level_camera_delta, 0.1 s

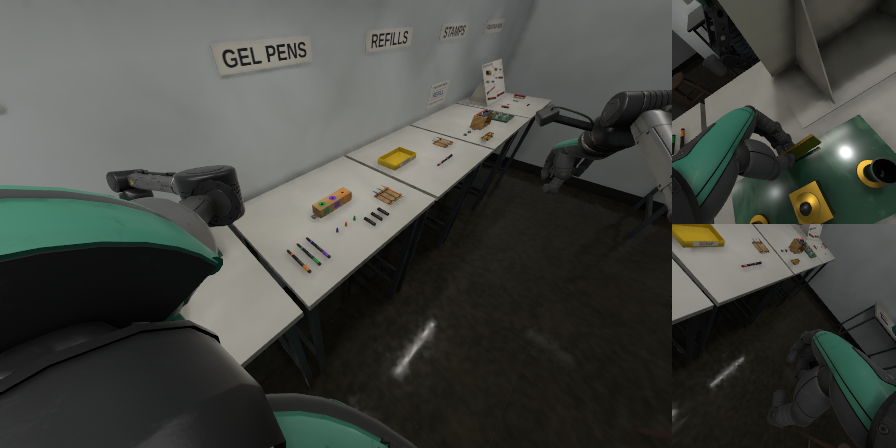R 486 306 449, 0 100 -1, 50 1 87, 26, tips 16 19 107, 16 76 108, 6 43 75, -10 40 66, -22 39 60. L -498 490 378, -22 97 -2, -64 -13 76, 0, tips 15 -40 124, 23 -54 125, 7 -54 125, -10 -43 56, -22 -42 51. Base. Head 35 42. Camera 573, -1 69 73, 100 2 0

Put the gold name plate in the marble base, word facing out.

R500499500500500500501t500500500i500500500m500500500r500500500l500500500 L498511497499500500500t502482493i498509497m499510495r500501500l501500500 B500500500 E500499
